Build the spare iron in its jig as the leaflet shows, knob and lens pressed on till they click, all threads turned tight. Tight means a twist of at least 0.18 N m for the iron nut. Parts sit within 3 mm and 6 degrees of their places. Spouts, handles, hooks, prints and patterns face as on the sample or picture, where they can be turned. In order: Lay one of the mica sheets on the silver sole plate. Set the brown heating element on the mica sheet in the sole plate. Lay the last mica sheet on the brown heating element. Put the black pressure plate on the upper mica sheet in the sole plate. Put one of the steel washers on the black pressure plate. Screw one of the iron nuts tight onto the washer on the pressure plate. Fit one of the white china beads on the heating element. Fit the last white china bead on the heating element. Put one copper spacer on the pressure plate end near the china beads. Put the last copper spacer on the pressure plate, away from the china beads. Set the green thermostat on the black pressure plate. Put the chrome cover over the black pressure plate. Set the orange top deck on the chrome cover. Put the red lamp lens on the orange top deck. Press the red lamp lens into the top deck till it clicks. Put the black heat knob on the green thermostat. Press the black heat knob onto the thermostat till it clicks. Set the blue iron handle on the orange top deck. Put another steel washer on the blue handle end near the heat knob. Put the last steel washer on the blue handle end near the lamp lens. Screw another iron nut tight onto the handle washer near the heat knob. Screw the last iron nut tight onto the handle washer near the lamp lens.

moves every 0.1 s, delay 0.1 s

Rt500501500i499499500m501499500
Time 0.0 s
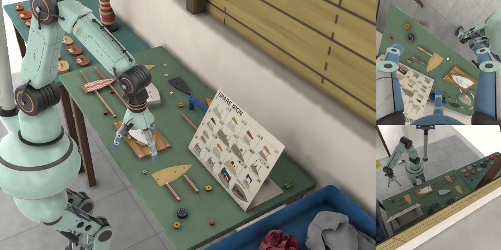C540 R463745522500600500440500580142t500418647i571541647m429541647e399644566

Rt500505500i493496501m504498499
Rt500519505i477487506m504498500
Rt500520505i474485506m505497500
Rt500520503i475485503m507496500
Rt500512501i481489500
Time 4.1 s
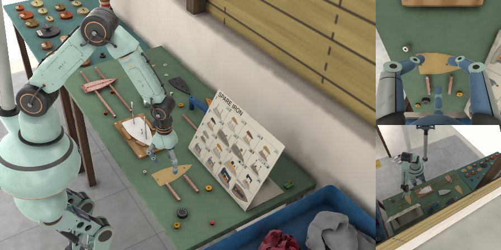C540 R480797557500600501600500501077t500460647i526515647m440535647e432664570

R500508500
R500514501
R500517501
R499518501
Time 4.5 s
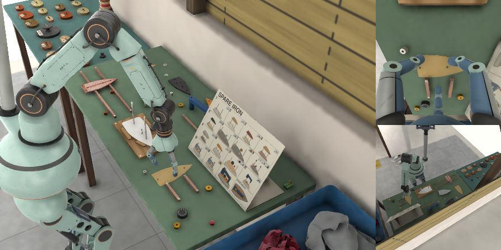C540 R480802558500600501600500501077t500460647i526515647m440535647e434666570

R499515500
R500512500
R500508500
R500505500
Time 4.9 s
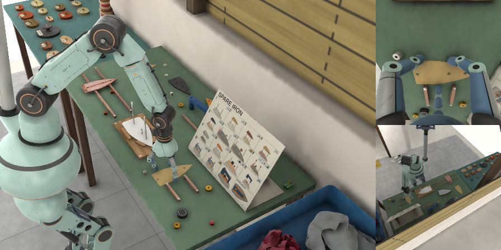C540 R480808558500600501600500501077t500460647i526515647m440535647e438670569

hold
R500500500
hold
Rm508495500
Rt500501500m523487501
Rm523487501
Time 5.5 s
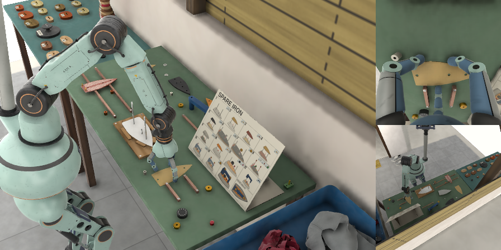C540 R480809558500600501600500501076t500460647i526515647m441534647e439671569

Rm524486499
Rm524486497
Ri497502500
Ri495504499
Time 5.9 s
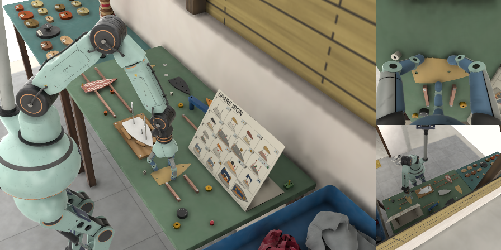C540 R480808558501600501600499501068t500459647i528513647m454527648e438671569

Rt500505499i492507499
Rt500507499i489509498
Rt500509498i487511497
hold
hold
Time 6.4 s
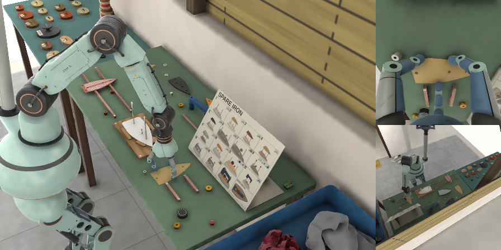C540 R480808558501600500600499501068t500461647i528516647m453528648e438671569

hold
R500497500
R500492500
R500486500
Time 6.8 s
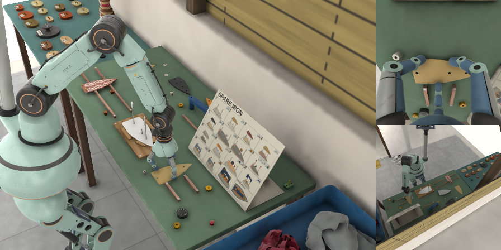C540 R480807558501600501600499501068t500462646i526518647m451529648e438670569

R500483500
R500484500
R501488500
R500494500
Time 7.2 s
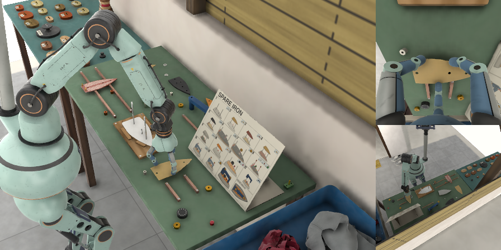C540 R480801558501600501600499501068t500462646i526518647m451529648e434666570

hold
hold
hold
R501491500
R500480500
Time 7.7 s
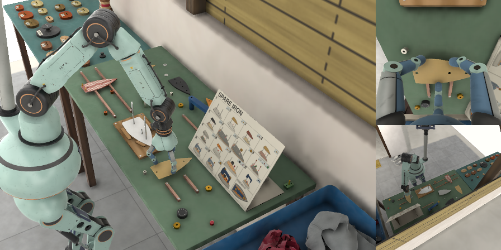C540 R480800558500600501600500501068t500462646i526518647m451529648e433665570

R498467503500503500500
R496456508500506500500
R493452515500511500500
R490454522500517500500
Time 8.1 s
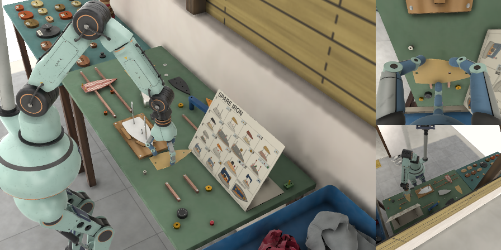C540 R479786559501600501600499497068t500462646i526518647m451528648e424658572

R488463528500521501500
R487472532500523501500
R486482533500524501500
R485487533500525501500
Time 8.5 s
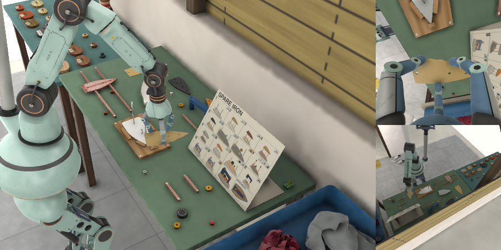C540 R474770571501600500595499468068t500462646i526518647m451528648e410649578

R485492532500525501500
R485495532500525500500
R486497533500525500500
R486497533501525500500
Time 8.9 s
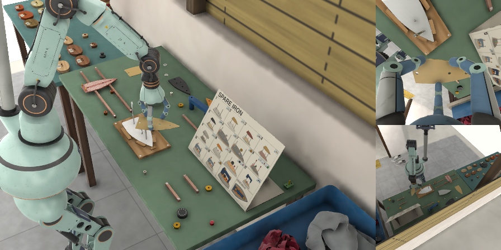C540 R468766585500600499576499435068t500462646i526518647m451528648e403646582

R486498532501525500500
R485499533500525500500
R485501532500525501500
R485502532500525501500
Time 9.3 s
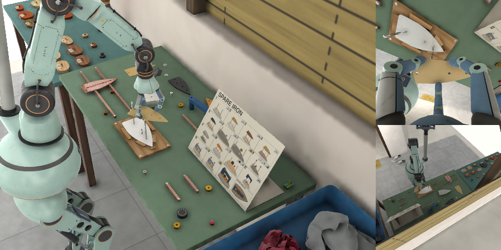C540 R461765599500600498547499412068t500462646i526518646m451528648e398645585

R486505532500525500500
R486509531500524500500
R490512522501517500500
R495513513501510500500
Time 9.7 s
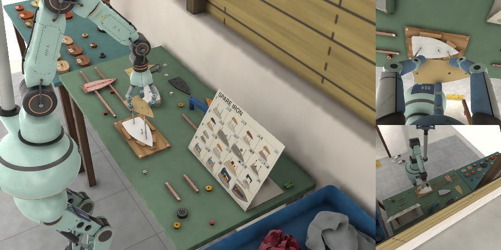C540 R455767613499600498512498401068t500462646i526518646m451528648e398645589

R498509505
R499503501500501500500
hold
hold
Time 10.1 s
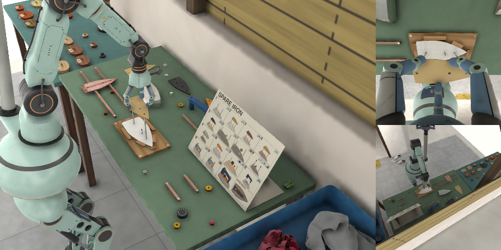C540 R454771617499600498502498400068t500462646i526518646m451528648e400646591

R500503499
R500506498
R500506498
R500505499
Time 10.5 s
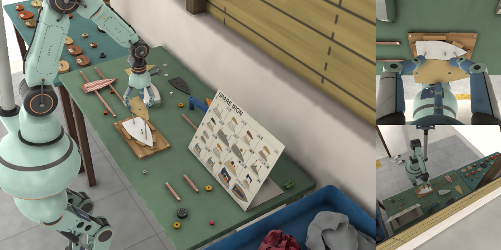C540 R454772616499600498503498400068t500462646i526518646m451528648e401646591

R500505500
R500504500
R500502500
R500501500
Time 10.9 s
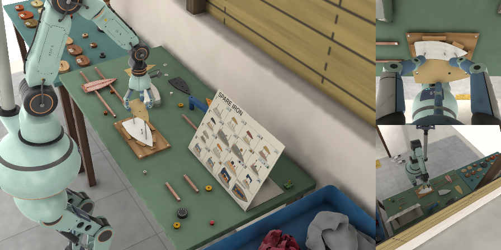C540 R453774616499600498503498400068t500462646i526518646m451528648e402647592

hold
hold
R500505500
R500511500
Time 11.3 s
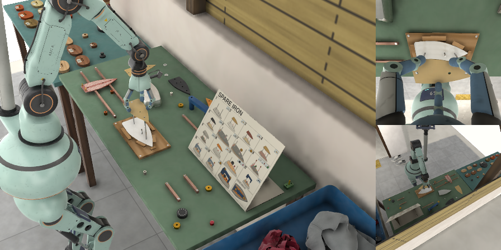C540 R454775616499600498503498400068t500462646i526518646m451528648e402647592

R500520500
R500526500
R500530500
R500531500
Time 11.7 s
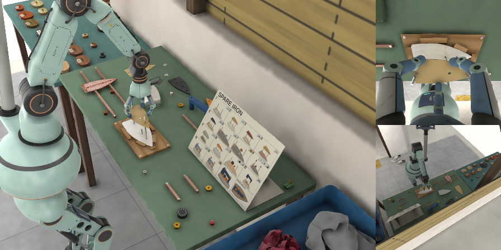C540 R454784616499600498503498400068t500462646i526518646m451528648e408650595

R500531500500500500500
R500530500
R500526500
R499520500
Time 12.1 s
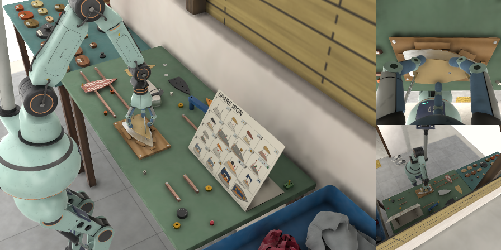C540 R454798616499600498503498400068t500462646i526518646m451528648e417657600

R499513500
R500509500
hold
R500501500
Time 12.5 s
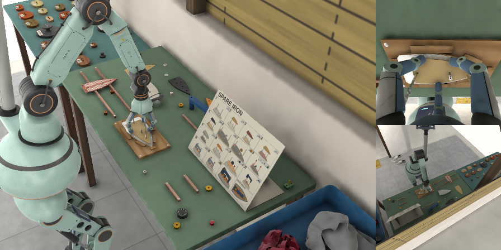C540 R454803616499600498503498400068t500462646i526518646m451528648e422661602

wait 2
Rt500493500i500496500m497502501
Rt500488500i500493500m487507499
Rt500484499i500490500m484509498
Rt500494500i500495500m485509498
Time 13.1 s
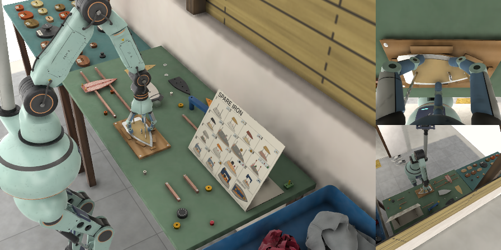C540 R453803616499600498503498400072t500457646i526516646m449529649e422662602

Rt500502500i500501500
Rt500506501i500504500m497502500
Ri500504500
Rm501499500
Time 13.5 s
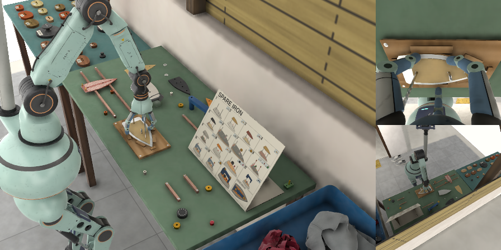C540 R453803616499600498503498400085t500453646i526512647m434538647e422662602

hold
hold
R501496501
R502491502
R499481505500498500500
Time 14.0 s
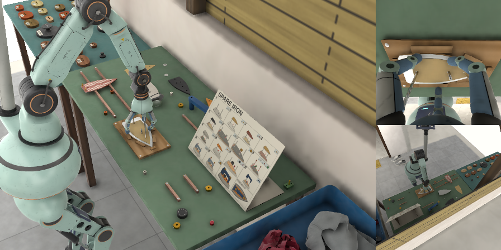C540 R454802616499600498503498400084t500455647i526515647m436537647e421661602

R493473511500494500500
R481478524500487501500
R472490536500481501500
R469498542500478500500
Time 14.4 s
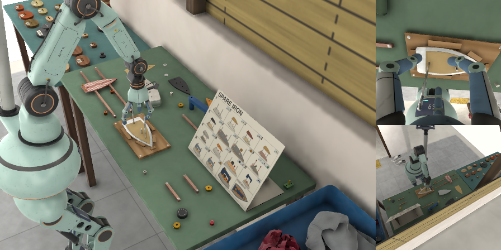C540 R448793624499600498516498401084t500455647i526515647m436537647e413656601

R467501544500477500500
R467502544501477501500
R467502544501477501500
R467502544501477501500
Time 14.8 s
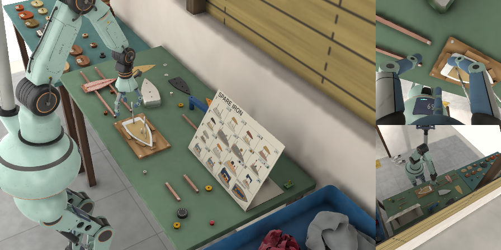C540 R434793643500600498549498413084t500455647i526515647m436537647e407656610

R467502543501477501500
R468502543501477501500
R467502544501477501500
R467502544501477501500
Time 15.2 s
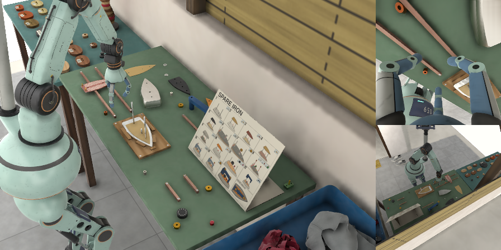C540 R420794662500600498576499435084t500455647i526515647m436537647e401658619

R468502543501478500500
R468502543501478500500
R467502543500478501500
R467502544500477501500
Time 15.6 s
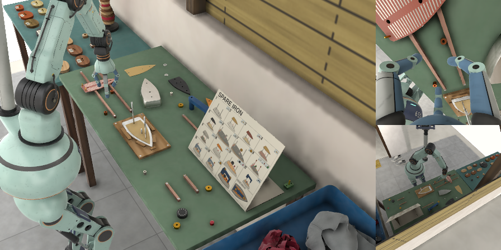C540 R406795681501600498594499465084t500455647i526515647m436537647e394663629

R468502543501477501500
R468502542501478500500
R471502539501480500500
R478501529501485501500
